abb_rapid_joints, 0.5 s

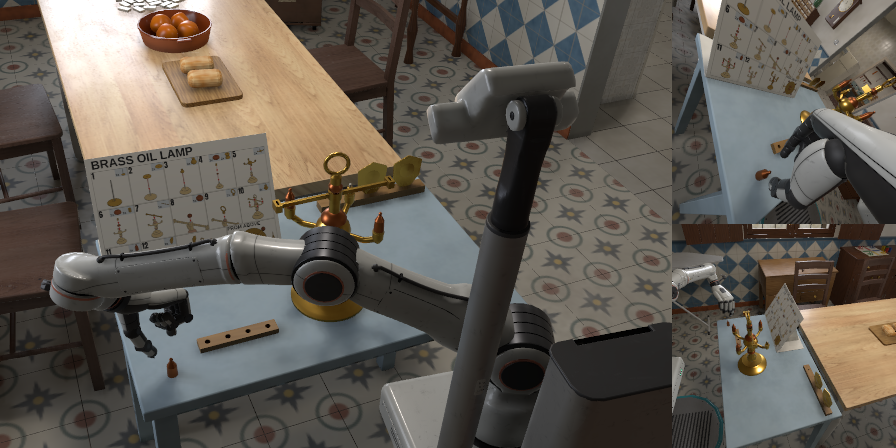R joints -70 60 47 -73 121 71, 400 572 854, -10 -15 -98, 72 -69 4, 23, tips 21 36 176, 22 98 178, 9 62 105, -14 57 93, -31 55 84. Torso joints 462. Camera -686 578 1975, 75 -24 -62, -27 -96 5
MoveAbsJ [-69.7,60.2,46.7,-73.5,121.4,71.0], vmax, fine, tool0;
g_MoveTo 22.9;
Set_thumb [20.9,35.7,176.2];
Set_index [21.7,97.9,178.1];
Set_middle [9.0,61.9,105.3];
Set_ring [-14.3,57.2,93.4];
Set_little [-30.5,55.5,84.4];
Set_torso [462.1];

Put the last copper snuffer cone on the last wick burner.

MoveAbsJ [-69.7,60.7,48.0,-71.3,118.5,73.6], vmax, fine, tool0;
g_MoveTo 23.1;
Set_index [21.2,97.6,177.4];
Set_middle [8.9,62.1,104.9];
Set_ring [-14.4,57.2,93.5];
Set_little [-29.6,55.7,84.0];
